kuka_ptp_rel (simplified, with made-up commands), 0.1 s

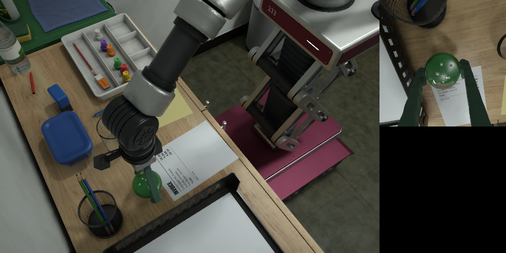R joints -16 69 -4 59 5 51 11, 696 163 63, -1 0 -100, -1 -100 0, 67. Torso joints 291. Camera 785 486 799, -29 -46 -84, -84 54 0

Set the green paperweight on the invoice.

PTP_REL {A1 -0.63, A2 -2.68, A3 0.07, A4 6.13, A5 0.08, A6 -3.45, A7 0.18}
GRIP(57.8)
